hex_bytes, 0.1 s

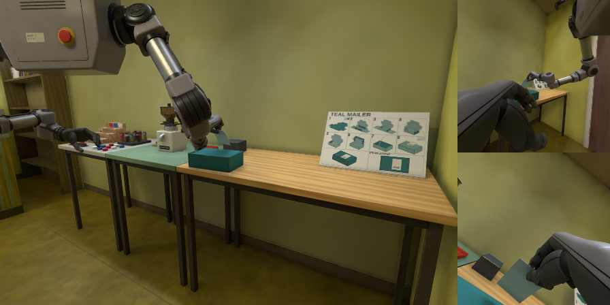R -60 143 1172, 39 62 68, 31 -78 54, 0, tips 15 41 124, 21 53 125, 5 52 125, -12 42 56, -28 39 51. L -613 178 1007, 64 60 -48, -77 44 -47, 48, tips 15 -16 124, 23 -79 125, 5 -78 125, -14 -79 122, -35 -79 109. Base. Camera 1110, 0 21 98, 100 2 0

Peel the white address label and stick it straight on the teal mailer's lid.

8048077F67F580880CFFF8008008008008008008008008008008008008008008008008008008008008007FA8008008008008008008008008008008008008008008007F87FF7FE
